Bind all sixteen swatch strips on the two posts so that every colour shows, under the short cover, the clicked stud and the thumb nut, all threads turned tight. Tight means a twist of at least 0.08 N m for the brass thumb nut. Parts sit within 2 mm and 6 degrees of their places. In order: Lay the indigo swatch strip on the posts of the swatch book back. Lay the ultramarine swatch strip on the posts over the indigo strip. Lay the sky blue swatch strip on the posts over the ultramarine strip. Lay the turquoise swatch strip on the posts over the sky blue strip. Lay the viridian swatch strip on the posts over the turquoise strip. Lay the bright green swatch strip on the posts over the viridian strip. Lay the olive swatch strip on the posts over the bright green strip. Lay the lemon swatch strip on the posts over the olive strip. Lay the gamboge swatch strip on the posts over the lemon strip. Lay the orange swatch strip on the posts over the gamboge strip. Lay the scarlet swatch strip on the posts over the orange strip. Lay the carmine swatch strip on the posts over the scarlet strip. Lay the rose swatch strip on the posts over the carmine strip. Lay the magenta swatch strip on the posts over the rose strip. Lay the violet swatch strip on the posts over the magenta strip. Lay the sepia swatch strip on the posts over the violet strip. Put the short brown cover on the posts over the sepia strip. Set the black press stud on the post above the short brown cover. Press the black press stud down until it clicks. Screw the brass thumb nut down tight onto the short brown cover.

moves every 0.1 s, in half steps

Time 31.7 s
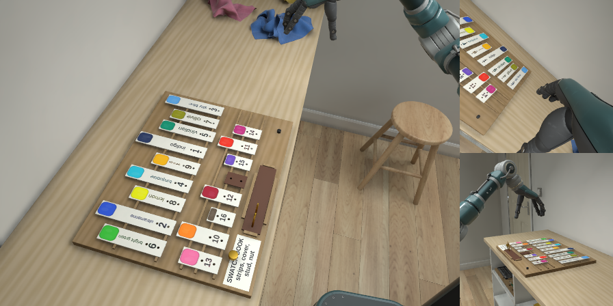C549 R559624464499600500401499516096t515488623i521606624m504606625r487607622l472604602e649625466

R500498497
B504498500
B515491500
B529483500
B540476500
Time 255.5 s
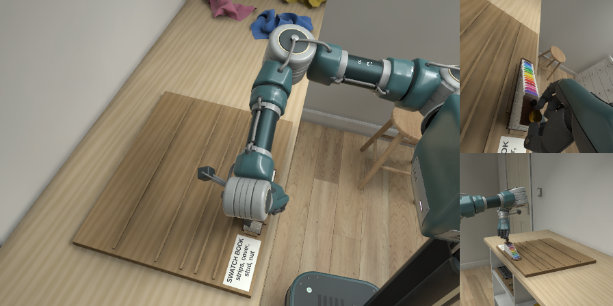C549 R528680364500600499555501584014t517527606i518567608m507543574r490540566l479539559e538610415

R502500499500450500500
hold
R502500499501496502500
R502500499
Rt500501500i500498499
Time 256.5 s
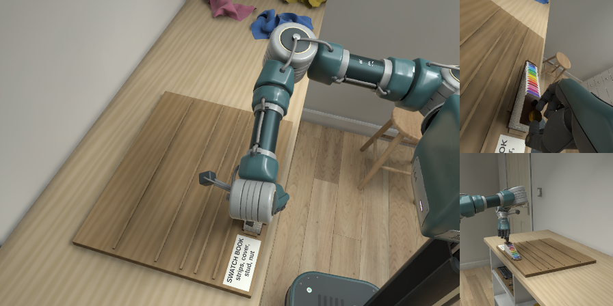C549 R528680364499600500552501585009t517529606i518562608m507543574r490540566l479539559e538608414

R502500496500600500500t501506497i501494497m500500497r500500497l500500497e502522524
R502500496500618500500t501508497i501493497m500500497e506524542
R500500497500622500500t500508497i501491496m500500497r500500497l501500497e513518560
R500502497500622500500m500500497r500500497l501501498e517514569
R500502497500622500500t501508497m500500497l501501498
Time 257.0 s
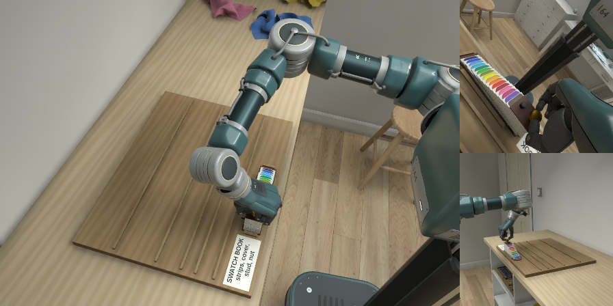C549 R527680364499600500599501510008t517531606i518562608m507544570r490540562l479540556e541613425

R500502497500624500500m500500497r500500497l500500498e533502587
R502502499500624500500
R502502499501622502500m500500497r500501497l500500498e550490596
R500502500501622502500e555480589
R500502500500616503500m500500497r500501498l500501498e553460571
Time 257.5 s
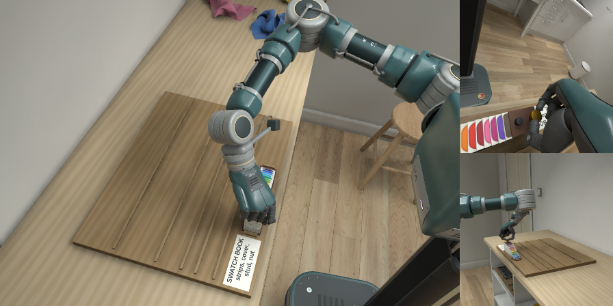C549 R527680364500600501546501411008t518531606i518562608m507544565r490541558l479540553e551610448

R500502500500610503500
R502502499498592501500m500501498r499501499l500501499
R502502499498560501500e520446509
R502500499500534500500
R503502497501522502500m500501500r500501499
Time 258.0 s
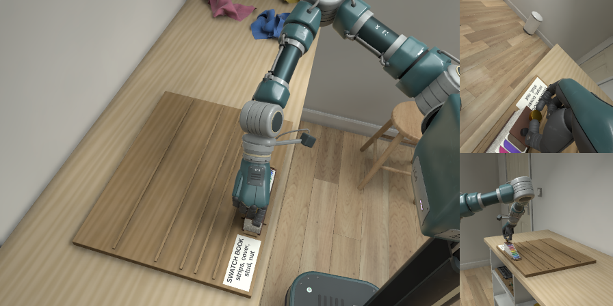C549 R527680364500600501488501401008t518531606i518562608m507545563r490542557l478541551e559597454

R503502497501522502500
R503502497501522502500
R502502499501522502500
R502502499500520500500
R503502497500520500500
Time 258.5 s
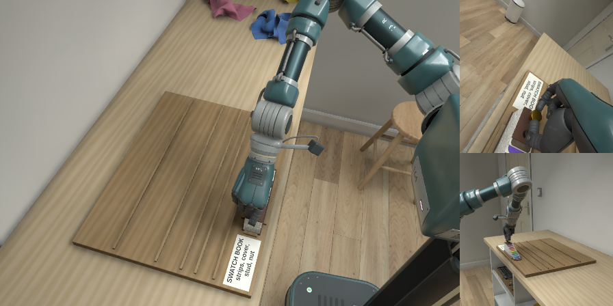C549 R527680364500600500469500405008t518531606i518562608m507545563r490543556l478541551e559587449

R503502497500522500500e498424437
R504502499502520499500e499440449
R507502499502522499500e503500503
R506502498502534499500
R503504500501548502500
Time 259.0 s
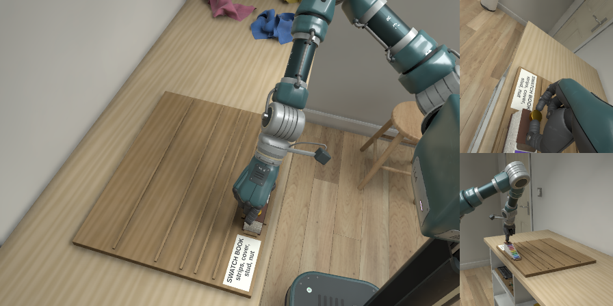C549 R527680364501600501448501415008t517531607i518562608m507545563r490543556l478541551e560581446

R500504500501554502500
R502502499501554502500
R502502499501564502500
R503502500501588502500e469548481
R503502500501610502500
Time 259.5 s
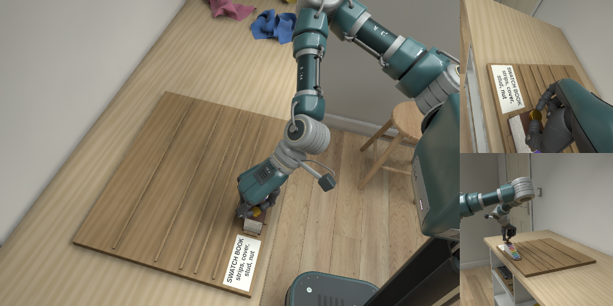C549 R527680365500600500408500461008t518531606i518562608m507545563r490543556l478541551e557598451

R502502499501622502500e437530417
R502502499501616502500
R502502499503594500500e454520419
R504502499502564499500
R503502500502532499500
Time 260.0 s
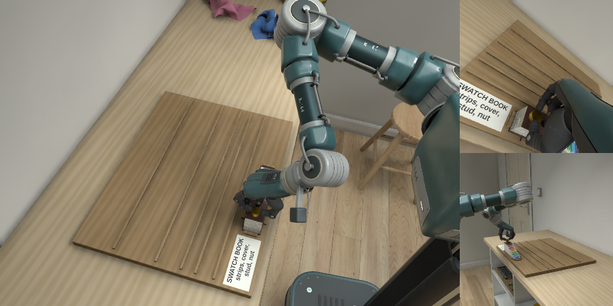C549 R527680365500600499407500538008t517531606i518562608m507545563r490543556l478541551e545603433

hold
R502502499503502500500
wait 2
Rt500505498i501494497
R502504499t500501500i500499500
R502502499t500499500i500501500
R502502499502496499500t500498500i500502500
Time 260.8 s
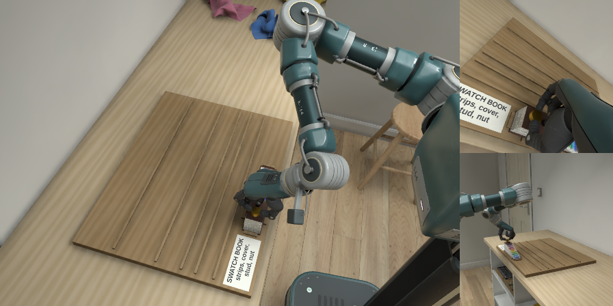C549 R527681365500600500408500540009t518530606i518563608m507545563r490543556l478541551e544604432

R502500499502478499500t500497500i500503500
R502500499500454500500t500497501
R502498499500422500500t500497500i500502500e537482571
R502498499500398500500t500499500i500502500m500499503r500499502l500499502e552476586
R502498499500386500500m500498507r500499504l501497503
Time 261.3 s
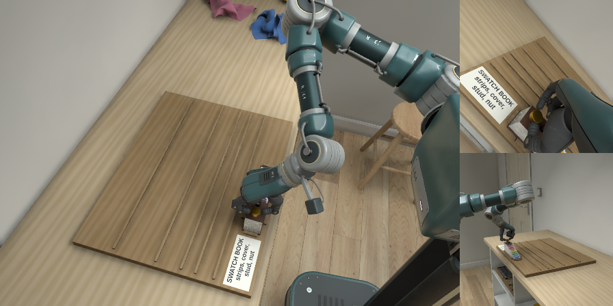C549 R527681365501600501400501491015t518526606i518566608m507545564r490542556l478541552e550601444

R503498497500386500500m500498507r500497505l501498505e558472571
R500498497498396501500m500500507r500499506l500499503
R501498494497410500500l500500502e529440510
R501500494499422498500m499500503r500501503l500500502
R499498496499440498500r500500502
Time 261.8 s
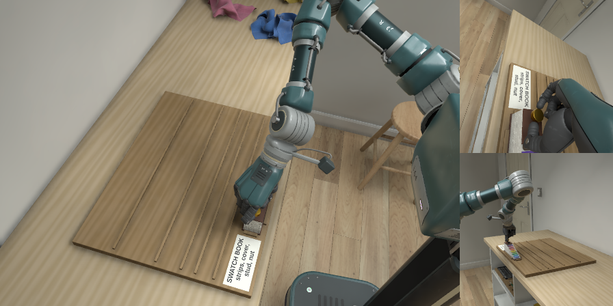C549 R527681365500600502442502418014t518527607i518567608m506544573r490541564l478539557e560588450

R497496497498456501500m500500501r500500502l501500502e500436456
R499496498498466501500e500486490
R500500497498466501500l500500502
R503500497500466500500l500500501
R503502497500466500500e501592551
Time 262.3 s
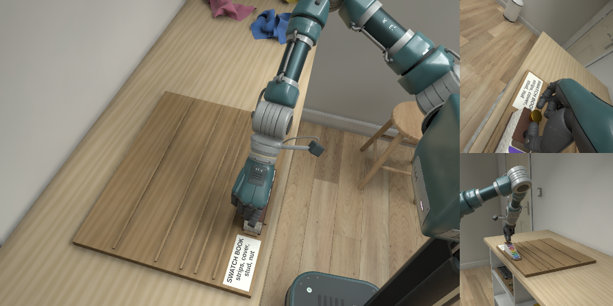C549 R527681364500600501472501404014t518527607i518567608m506544574r490541566l478539559e559588450

R503500495500456500500e499604542
R503500495500434500500e493628532
R503500497500412500500
R502500499500398500500
R502500496500388500500e452546441
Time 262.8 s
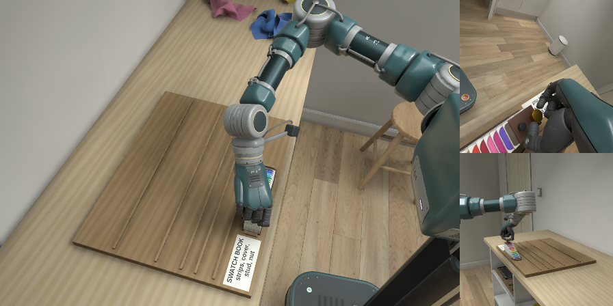C549 R527681364499600501533501406014t518527607i518567608m506544574r490541566l479539559e556613453

R503500495500384500500
R505500496500384500500e446514412
R506500498502384499500
R504498499503382500500
R504500499501382502500
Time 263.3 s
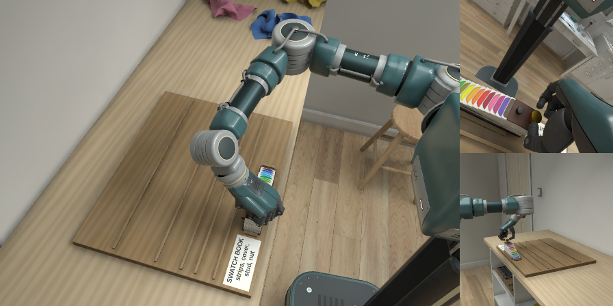C549 R527680364500600499595500468014t518527607i518567608m506544574r490541566l479539559e543618433

R503500500501384502500
R501500502501384502500
R501500502503386503500
R502500499503404503500
R502500499503428503500
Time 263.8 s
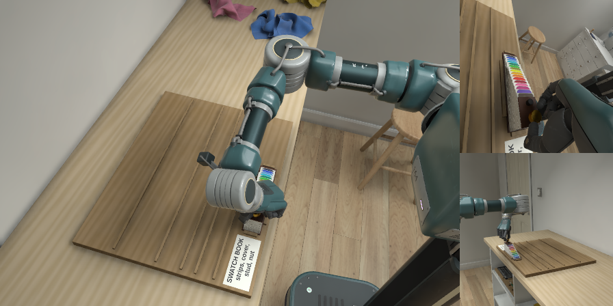C549 R528681364500600499573501568014t518527607i518567608m506544574r490541566l479539559e539618418

R500500500501458502500
hold
hold
hold
Rt500505500i500495500
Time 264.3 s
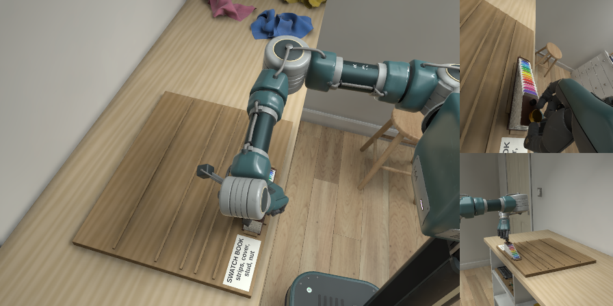C549 R528681364500600499559501581014t518527607i518567608m506544574r490541566l479539559e538617416

R502498499501502502500
R502500499501518502500i500495500
R502500499500540500500t500498500i501495500
R502500499500568500500t500499499i500498499
R502500499500588500500t501503497i501496497m500500498r500500498l500500499
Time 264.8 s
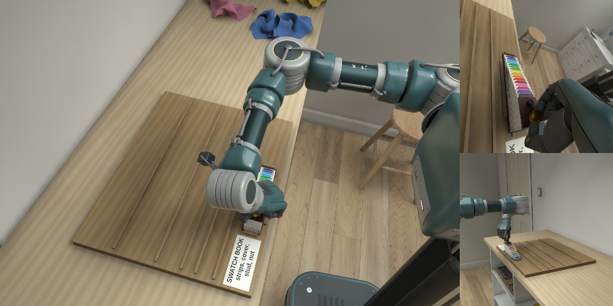C549 R528681364499600500583501556010t517528606i518562608m506544574r490541566l479539559e539619419

R500500497500598500500t501508497i501493496m500500497r500500497l501500497
R500500497500598500500m500500497
R500500497500598500500t501508497i502491496m500500497r500500497l501501497
R500500497500596500500i502490496m500500497r500500497
R500500497500580500500m500500497l501501498
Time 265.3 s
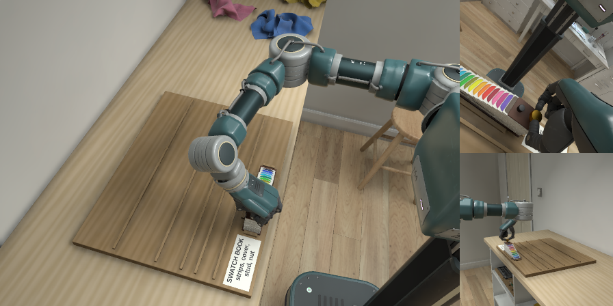C549 R527680364500600500597501474008t518530606i519562608m507544569r490540561l479540555e544625433

R502500499500558500500m500500497r500500497l500500498
R502502499501532502500
Rm500500497r500501497l500500498
hold
Rm500500497r500501498l500501498
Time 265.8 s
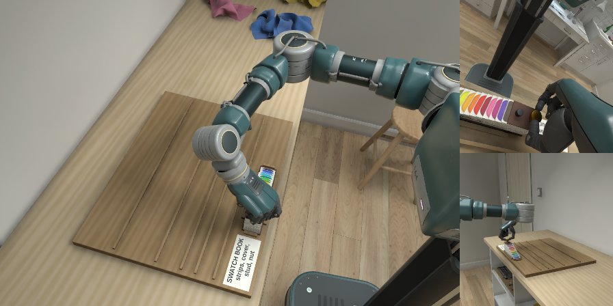C549 R527680364499600501589501455008t518530607i518562608m507544565r490541558l479540552e546627439

R502502499500500500500t501510495i502488494m500501498r500501499
R502502499500510500500t502516492i503483490l500501499
R502502499500520500500t502517491i503482489r499501499
R502502499501534502500t502519490i504480488r499501499l500501500
R502502499501546502500
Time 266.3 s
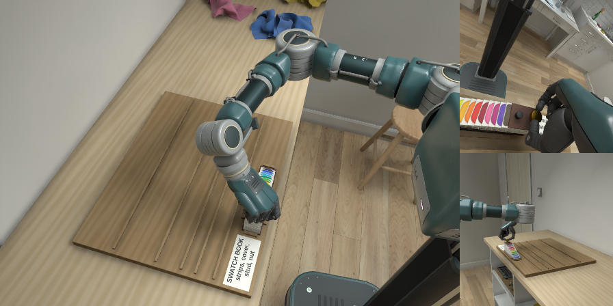C549 R527680364499600501580501440008t517530607i518562608m507545563r490543556l478542551e548627442

R502502499500552500500e525496544
R502502499500552500500
R502502499501552502500
R502502499501554502500
R502502499500554503500
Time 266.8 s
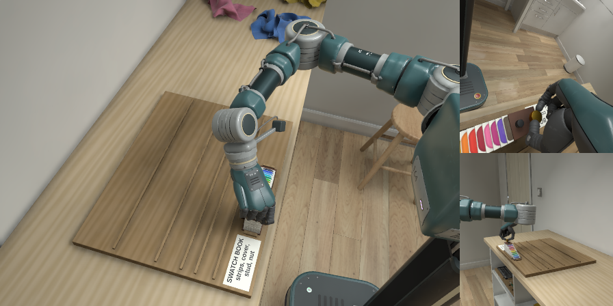C549 R527680364500600501544501410008t517530607i518562609m507545563r490543556l478542551e555626452

R502502499498554501500
R502502499500552500500e524488529
R502502499500550500500
R502502499501542502500
R502502499501532502500
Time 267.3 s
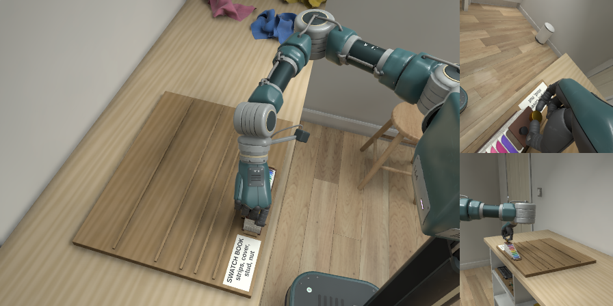C549 R527680364499600501503501400008t517530607i518562609m507545563r490543556l478542551e561623459

R502502499500518500500
hold
hold
R502502499501510502500
R502502499501522502500
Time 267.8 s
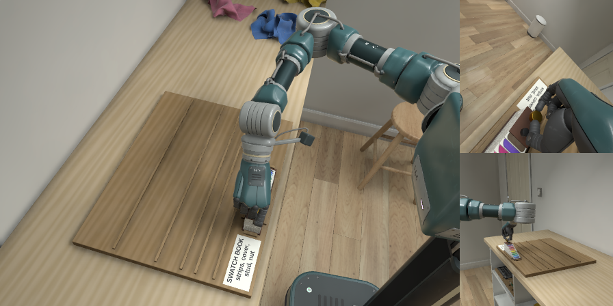C549 R527680364499600500493500400008t516530607i518562609m507545563r490543556l478542551e562623460

R502502499501536502500e510480512
R500502500500546500500
R500502500500550500500
R500502500500550500500
R500502500501536502500
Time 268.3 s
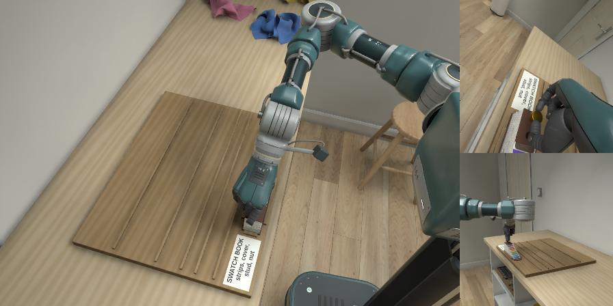C549 R527680364499600500459500409008t515531607i518562609m507545563r490543556l478542551e564619462

R500502500503522500500
R500502500502512499500
R502500499500496500500
hold
hold
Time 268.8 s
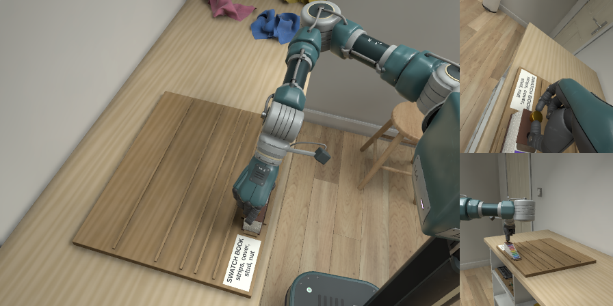C549 R527680364499600501453500411008t515531607i519562609m507545563r490543556l478542551e564620463

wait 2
Rt504513494i503487493
Rt501503499i501497499
Rt500499500i500501500
Rt499498500i499502500
Rt499497500i499502500
Rt499497500i499503500
Rt500497500i499504500
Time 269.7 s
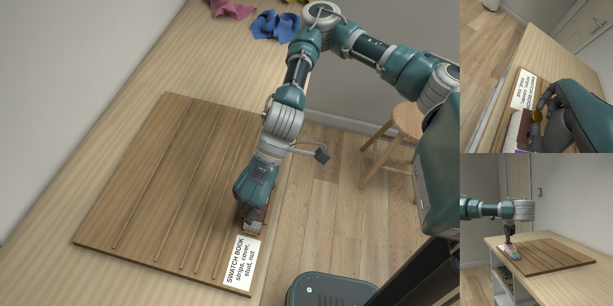C549 R527681364499600501453500412013t514527607i517565609m507545563r490543556l478542551e564620463

Rt500499500m500500501r500500501l500500501
Rt502500500i500502499m500499505r500499502l501498503
Ri500500499m500498507r500498506l500499503
Rt502500499m500499507r500499504l501498505
Rm500500506
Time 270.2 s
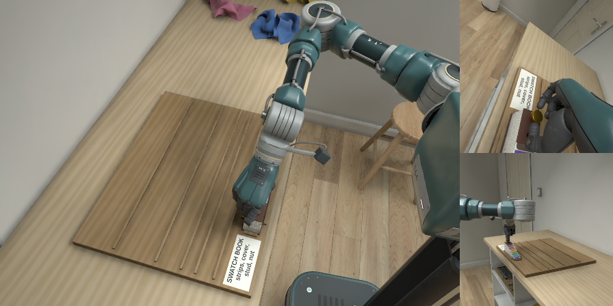C549 R527680364499600501453500412014t516527606i517567608m507543571r490541561l478540556e564620463

Rt501500500r500500502l500500503
Rt501500500r500500502l500500502
Rm500500501r500500502
R502496496t500496500i500504500r500500502l501500501
R502488496500502500500t499491501i499509500r500500502l501500501
R503478497500506500500t498486506i498514505
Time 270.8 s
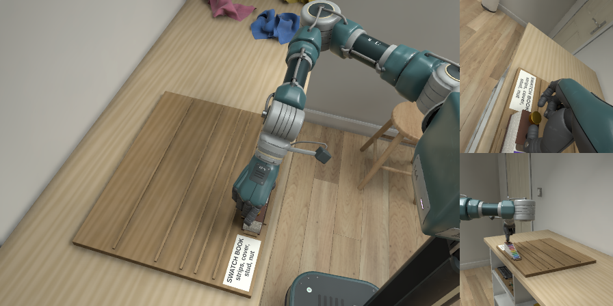C549 R527679364499600500452500412023t516521607i517574608m507543574r490541565l479539559e564619462

R502472499500520500500t498487510i498514510r500499501
R502470499500534500500r500499501
R500468497500548500500t499496504
R502468496500556500500t499498502
R502468496500560500500t500498501e481488480
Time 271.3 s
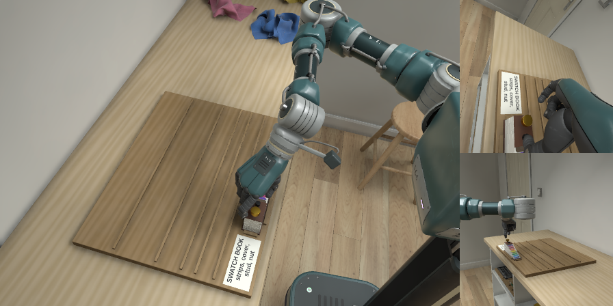C549 R527671364499600500424500435041t514509617i515586618m507543574r490540566l479539559e563617462

R502468499500560500500e477484475
R500468497500560500500e472482469
R502468496500560500500e467482460
R502470496502562499500e463480458
R502466499502562499500e464478452
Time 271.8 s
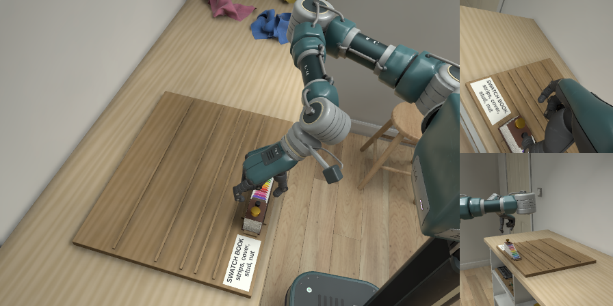C549 R527664364500600500403500478042t515508617i515585618m507543574r490540566l479539559e555613453

R502468499502562499500e464476447
R503470497502558499500e468476451
R502468496500548500500e476472455
R502470496500536500500e486460467
R502476499502522499500e495458478
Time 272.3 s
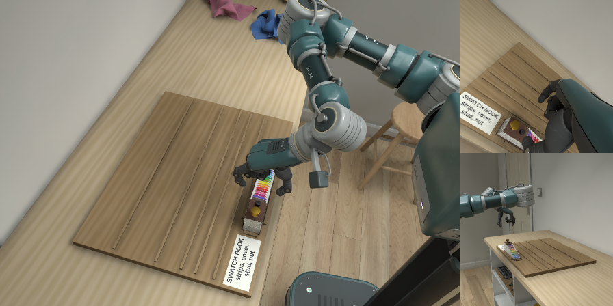C549 R527655364500600499403500525042t515508617i515585618m507543574r490540566l479539559e548606442

R502484499e501468492
hold
hold
hold
hold
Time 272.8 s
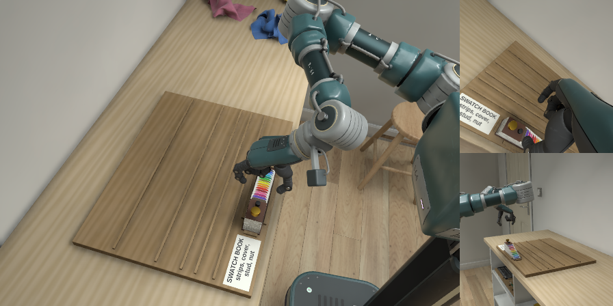C549 R527654364501600500404501527042t515508617i515585618m507543574r490540566l479539559e548601440

hold
hold
hold
hold
hold
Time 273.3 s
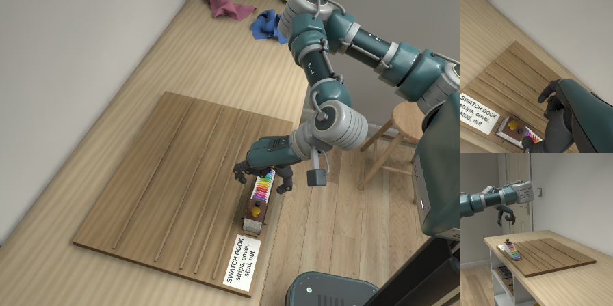C549 R527654364501600500404501527042t515508617i515585618m507543574r490540566l479539559e548601440

done
